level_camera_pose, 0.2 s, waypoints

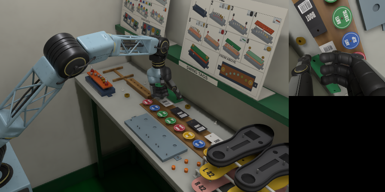R 73 743 1247, 8 100 4, -99 8 -7, 43, tips 0 -93 176, 30 -27 132, 0 -27 131, -30 -26 131. Base. Camera 783, 0 51 86, 100 1 0
R518686562508600504401508493043t500500500i500500500m500500500r500500500 B500500500

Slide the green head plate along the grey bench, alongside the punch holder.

R521686561507600504401508489044t500499500i500500496m500500496r500500496
